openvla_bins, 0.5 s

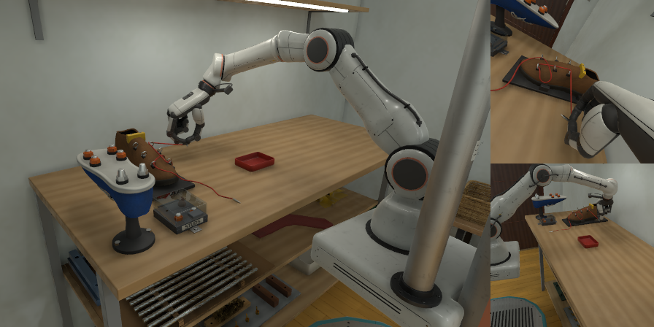R -207 -66 1160, -5 92 38, -92 10 -37, 0, tips 24 58 154, 26 76 156, 10 63 92, -14 61 82, -30 58 74. Base. Camera 445, 4 -93 -37

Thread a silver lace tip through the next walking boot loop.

152 124 150 127 135 129 0 128 128 128 128 128 128 128 128 128 128 128 128 128 128 128 128 128 128
